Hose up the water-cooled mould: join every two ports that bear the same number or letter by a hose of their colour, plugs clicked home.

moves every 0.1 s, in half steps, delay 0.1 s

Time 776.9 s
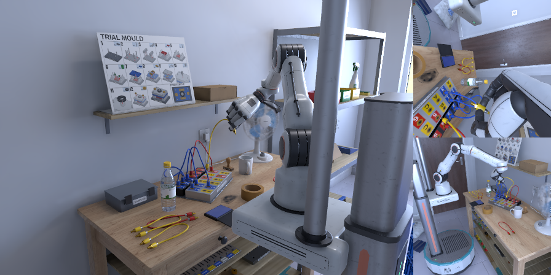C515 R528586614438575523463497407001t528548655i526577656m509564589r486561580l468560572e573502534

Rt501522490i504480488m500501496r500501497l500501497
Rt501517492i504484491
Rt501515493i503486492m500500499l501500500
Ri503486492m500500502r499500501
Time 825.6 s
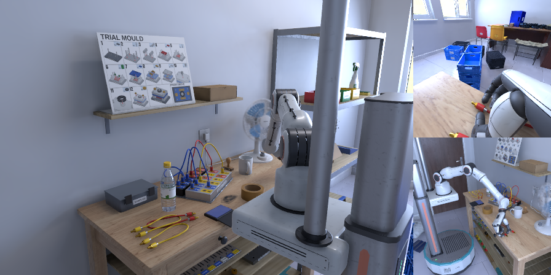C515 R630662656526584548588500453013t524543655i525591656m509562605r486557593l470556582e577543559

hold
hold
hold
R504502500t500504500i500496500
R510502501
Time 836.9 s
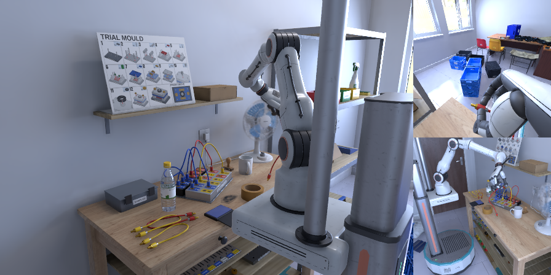C515 R597574641525583550589500455000t525552654i526580656m509564589r486561580l468559572e564492522

hold
hold
R498474501507498492500
R498458505514496483500
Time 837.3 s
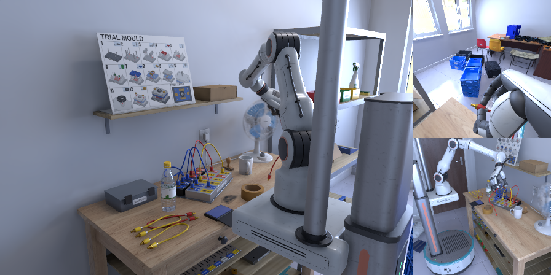C515 R597574641525583550589500455000t525552654i526580656m509564589r486561580l468559572e564492522

R497474511518492479500
R496508518521488477500
R493532520520484475500
R490544519519478476500
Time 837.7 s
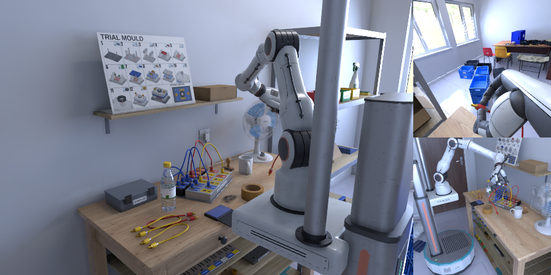C515 R597569644533572561591492460000t525552654i526580656m509564589r486561580l468559572e562492520

R483550514516472480500
R478554510510470481500
R476554502506468483500
R477550495503466485500
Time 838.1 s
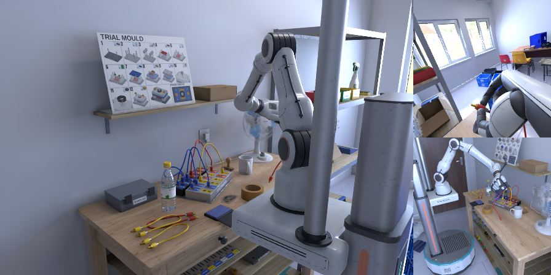C515 R593579649531559574595480476000t525552654i526580656m509564589r486561580l468559572e560493523

R480538488500466484500
R480528484498466483500
R483520482498466483500
R486516478500466484500
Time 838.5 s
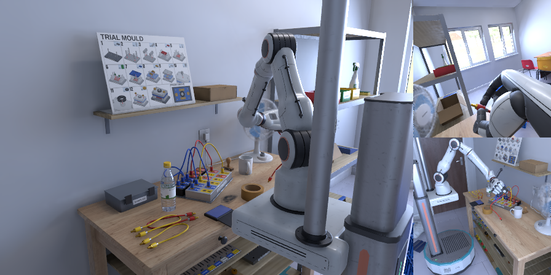C515 R587587649518556581595468501000t525552654i526580656m509564589r486561580l468559572e561493522

R491514475499466485500
R495512475499466485500
R498510476500468488500
R499508478500468491500
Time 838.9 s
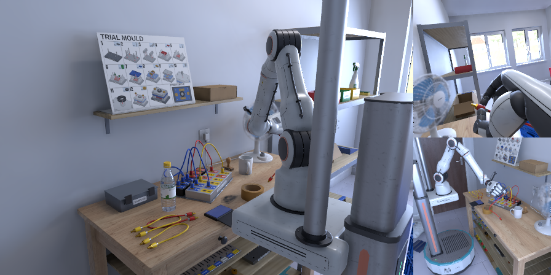C515 R584591644504555583587457525000t525552654i526580656m509564589r486561580l468559572e564491519

R499506478500468491500
R500502479500468491500
R499498482499470494500
R499494485500470496500
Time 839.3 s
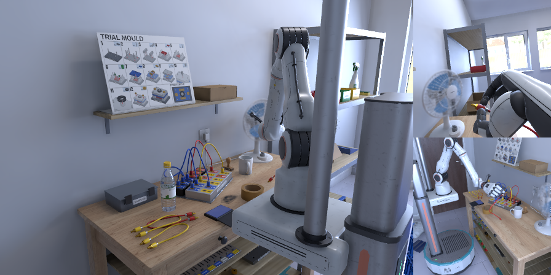C515 R582593640488556582575451544000t525552654i526580656m509564589r486561580l468559572e570489517

R497492486500470496500
R496488489503470496500
R491486489500470496500
R490486490500470496500
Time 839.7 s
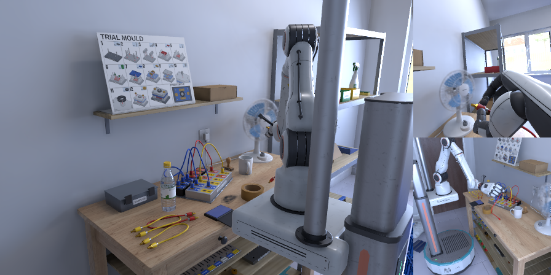C515 R580591637472556578561448560000t525552654i526580656m509564589r486561580l468559572e576487514

R488484491499470494500
R488484491498468492500
R485482490498468492500
R483484489495468491500
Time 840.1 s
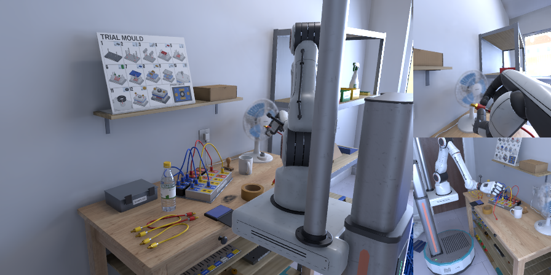C515 R576589635457559569543447573000t525552654i526580656m509564589r486561580l468559572e580486510

R481486490494468489500
R481484490495468487500
R481486490495468482500
R482486492494468481500
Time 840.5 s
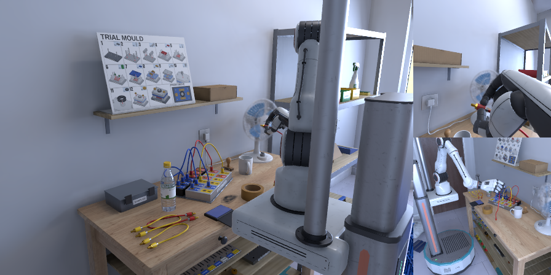C515 R572587632447565555520447583000t525552654i526580656m509564589r486561580l468559572e583485508

R483486494493470479500
R484486495495472478500
R485486494495472475500
R485488494495474475500
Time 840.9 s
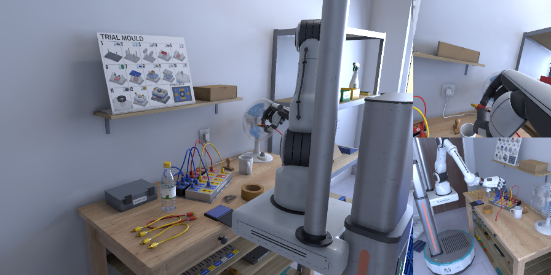C515 R568585629448576539493450586000t525552654i526580656m509564589r486561580l468559572e583485506

R486486496496474472500
R488484500498476471500
R488482502498476471500
R486480503500478470500
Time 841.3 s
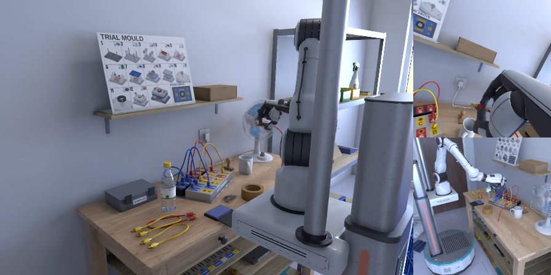C515 R566583628458587527467457584000t525552654i526580656m509564589r486561580l468559572e582484505

R489480504501478470500
R487478505501478470500
R486474508503480469500
R484470509506480469500t506528485i506471479
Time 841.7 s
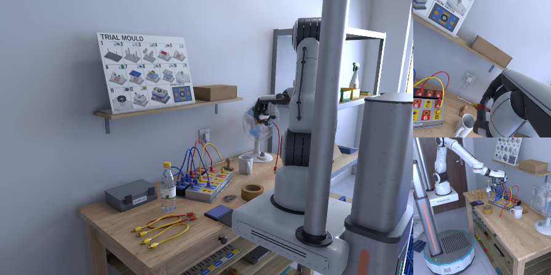C515 R564580629475594521444468576000t525552654i526580656m509564589r486561580l468559572e580484504

R482466512510478472500
R480464513510480476500
R486476508508488486500
hold
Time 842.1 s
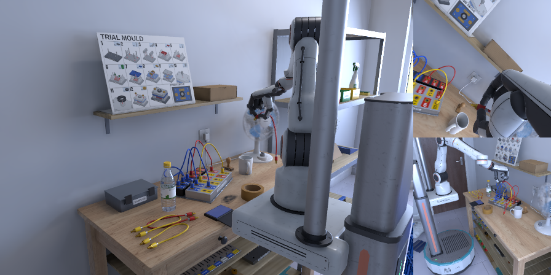C515 R562574633492597524427478564000t525552654i526580656m509564589r486561580l468559572e577483504

R501498497
hold
hold
R492486502503492494500
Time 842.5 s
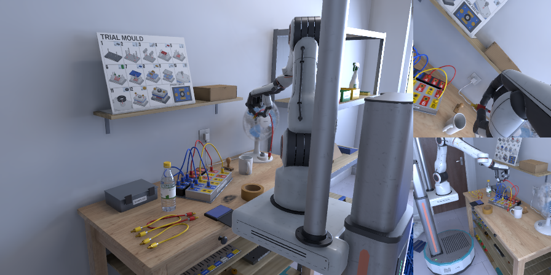C515 R561572633493596526425478563000t525552654i526580656m509564589r486561580l468559572e577483503

R481468511510482485500
R471452518516476480500
R467448518518476479500
R464446518519476480500
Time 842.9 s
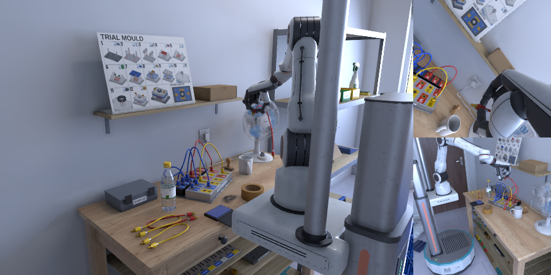C515 R558567636499595532417481552000t525552654i526580656m509564589r486561580l468559572e576483504

R463444516520474482500
R461442517522476481500
R460442518522476481500
R455442513519478480500
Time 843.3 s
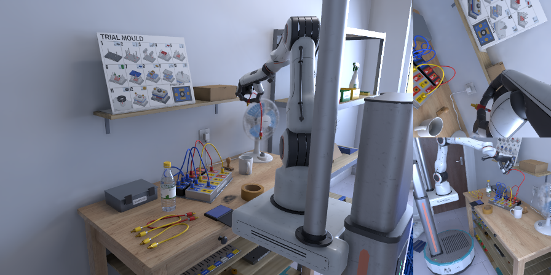C515 R549553642506588548405489531000t525552654i526580656m509564589r486561580l468559572e573483503

R456444511518480479500
R467458507514486483500
R487480501508494493500
hold
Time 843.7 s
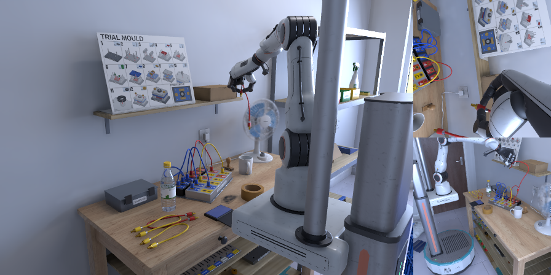C515 R542543645511581558402500518000t525552654i526580656m509564589r486561580l468559572e571482503

hold
hold
R499498498500500500500
B500506500
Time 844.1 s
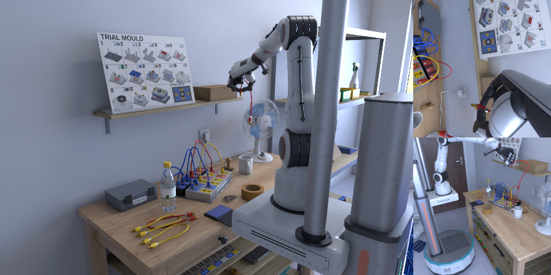C515 R542543645510580559402500518000t525552654i526580656m509564589r486561580l468559572e571482502

B501517500
B502531500
B502544500
B502554500
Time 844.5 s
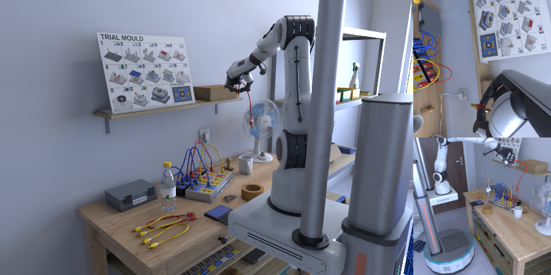C515 R537543641510580559402500517000t525552654i526580656m509564589r486561580l468559572e566482498

R500496496t506526487i506474481m500500499r499501499l501501499 B503559500
Rt506522490i505477484m500501497r499501497l500501498 B503559500
Rt505517492i504481487m500501496l500501498 B503557500
Rt504513495i503485490m500501498r500501498 B503551500
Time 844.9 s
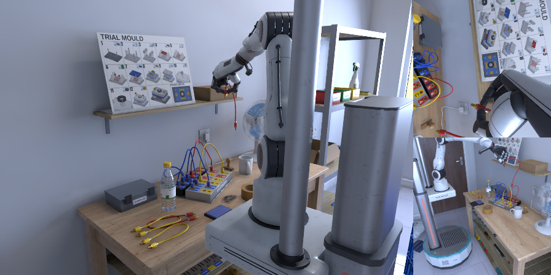C515 R517543620510580559402500517000t526551654i526580656m509565587r485562578l468560571e544482475

Rt503512495i503486492m500500501r500501500l501500500 B502542500
B502531500
Rt501513495m500499502r500500501l501499501 B501517500
Rt501514494i503485491r500499501
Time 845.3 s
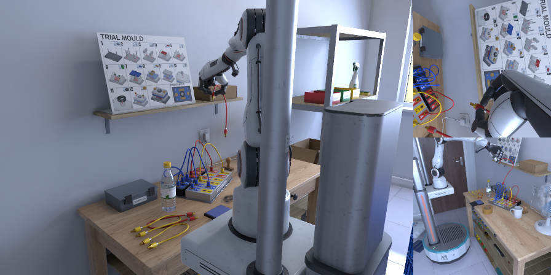C515 R505542608511580559402500518000t528551655i527579656m509565587r486562577l468560570e534482465

Rt500513495i502487492m500499501l501500501
Ri502486492l501500501
hold
hold
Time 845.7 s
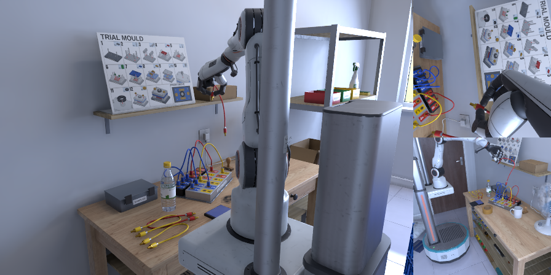C515 R505543608510580559402500518000t527551655i526580656m509564588r486561579l468560571e534482466

hold
hold
hold
hold
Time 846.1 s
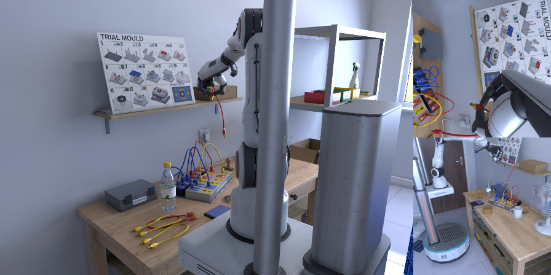C515 R505543608510580559402500518000t527551655i527580656m509564588r486561579l469559572e534482466

R501502497
R494524494
R491552491
R493574495
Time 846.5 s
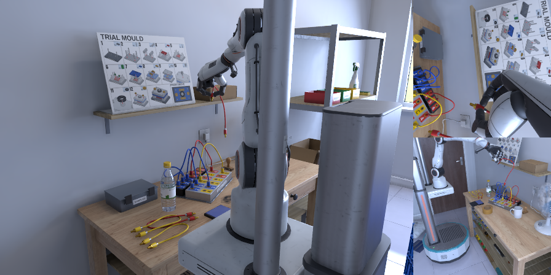C515 R504547608510580559402500518000t527551655i527580656m509564588r486561579l469559572e534482465

R498586496
R501590497
R503590496t501516492i503484490m500500501
R502580499t501520490i503481488
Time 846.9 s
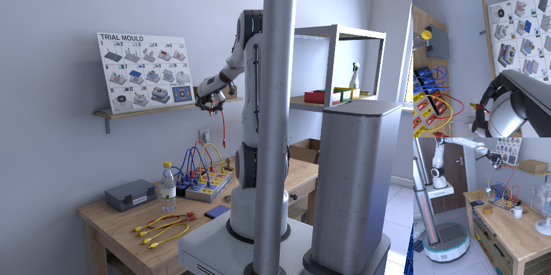C515 R504563607510580559402500517000t527551655i527580656m509564588r486561579l469559572e534483468

R501570497t501523488i502478485
R501556497t502519490i500480487
R501546497t503522488i502478485
R501538497t502519491i503482489m500500498r500501499l500501499
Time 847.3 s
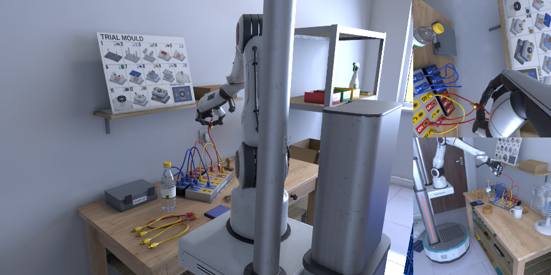C515 R504579607510580559402500517000t526551655i527580656m509564589r486561579l469559572e534485472

R501528497t501515493i503485492
R500516496499500498500
R501502497t501513494i501486492m500500501r499500500l501499501
Rt501515493i503485491
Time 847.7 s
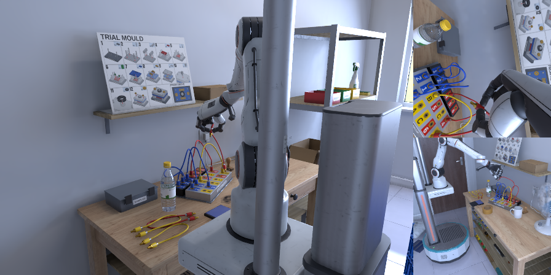C515 R504586607510580559402500517000t527551655i526580656m509564587r486562578l468560571e533486475

Rt501513493i503487492
hold
Ri502486492
hold
